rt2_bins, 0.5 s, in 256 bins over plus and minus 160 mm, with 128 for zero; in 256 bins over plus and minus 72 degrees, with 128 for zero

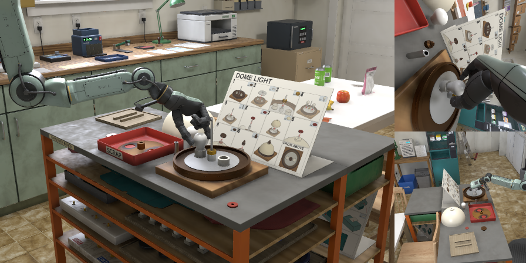R 630 -104 111, 25 -56 -79, 91 41 -1, 37, tips 20 17 149, 20 94 149, 8 52 89, -13 48 80. Base. Camera 148 -1456 606, 32 90 -31, 94 -33 -1

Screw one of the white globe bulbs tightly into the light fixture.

0 126 127 128 128 128 167 172 128 128 128 128 128 128 128 128 128 128 128 128 128 128 128
